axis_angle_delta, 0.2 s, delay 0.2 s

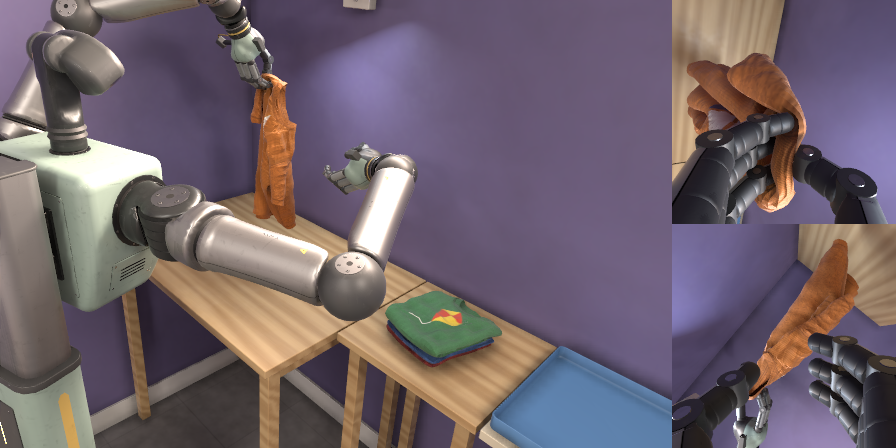R 526 -323 390, 53 81 -25, -67 23 -70, 40, tips 0 -29 145, 23 28 147, 0 28 147, -23 28 147. L 613 -34 537, 54 -11 -83, 83 -9 55, 0, tips 0 5 143, 23 -2 144, 0 -12 148, -23 -2 144. Base. Camera -514 -851 788, 80 41 -43, 48 -87 6

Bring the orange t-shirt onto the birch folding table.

right position: 0.8 1.5 0.5; rotation: 0.14 0.99 -0.08 12.1; gripper: 4.6; thumb: 0.0 -0.2 0.0; index: 0.0 0.2 0.0; middle: 0.0 0.2 0.0; ring: 0.0 0.2 0.0
left position: 0.0 0.0 0.0; thumb: 0.0 -0.9 -0.5; index: 0.0 0.0 0.0; middle: 0.0 1.2 -0.4; ring: 0.0 0.0 -0.1
base: 0.0 0.0 0.0
